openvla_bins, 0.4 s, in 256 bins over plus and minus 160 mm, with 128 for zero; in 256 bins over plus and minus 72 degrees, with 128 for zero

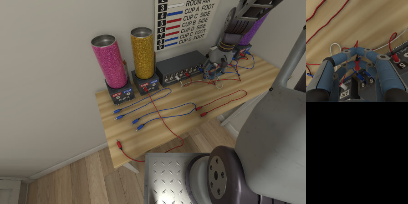R 308 -144 615, 0 57 82, -98 -15 11, 0, tips 18 -7 144, 18 4 143, -18 11 145, -18 -11 145. Base. Head 0 55. Camera 493, 0 -58 -82

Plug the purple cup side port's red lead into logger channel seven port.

113 127 146 128 98 85 0 128 128 128 128 128 128 128 128 128 128 128 128 128 128 128 128 128
